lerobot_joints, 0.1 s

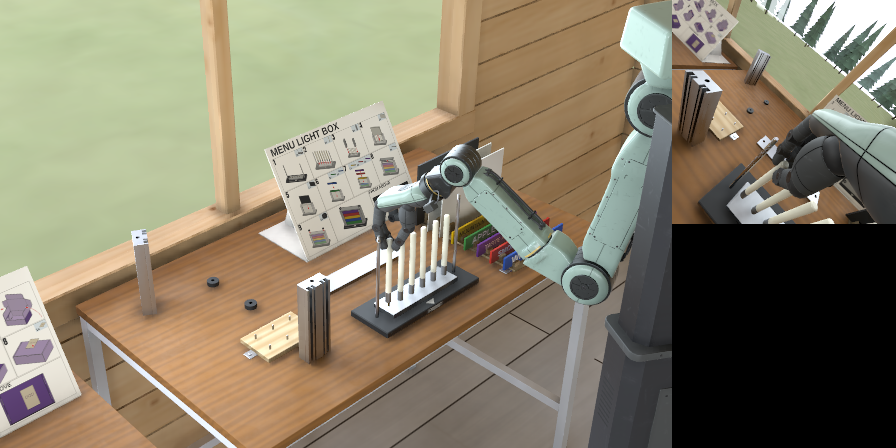R joints -51 5 123 -3 -87 5, 390 404 204, 4 7 -100, 70 71 8, 1, tips 20 46 148, 31 69 150, 8 62 150, -14 51 67. Torso joints 775. Base. Camera -1341 904 1344, 84 -18 -52, -21 -98 -1
{"j1.pos": -51.3, "j2.pos": 5.5, "j3.pos": 123.4, "j4.pos": -2.8, "j5.pos": -87.3, "j6.pos": 5.1, "grip.pos": 1, "thumb_x.pos": 19.8, "thumb_y.pos": 45.8, "thumb_z.pos": 148.4, "index_x.pos": 31.0, "index_y.pos": 68.7, "index_z.pos": 150.1, "middle_x.pos": 7.7, "middle_y.pos": 62.5, "middle_z.pos": 149.8, "ring_x.pos": -13.9, "ring_y.pos": 51.3, "ring_z.pos": 67.1, "t1.pos": 774.7, "forward.pos": 0.0, "left.pos": 0.0, "turn_left.pos": 0.0}

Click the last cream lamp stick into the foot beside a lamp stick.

{"j1.pos": -51.0, "j2.pos": 5.1, "j3.pos": 123.7, "j4.pos": -2.7, "j5.pos": -87.2, "j6.pos": 4.9, "grip.pos": 0, "thumb_x.pos": 21.4, "thumb_y.pos": 54.6, "thumb_z.pos": 146.5, "index_x.pos": 29.0, "index_y.pos": 60.2, "index_z.pos": 147.0, "middle_x.pos": 7.8, "middle_y.pos": 62.8, "middle_z.pos": 150.1, "ring_x.pos": -13.9, "ring_y.pos": 51.4, "ring_z.pos": 67.0, "t1.pos": 774.7, "forward.pos": 0.0, "left.pos": 0.0, "turn_left.pos": 0.0}
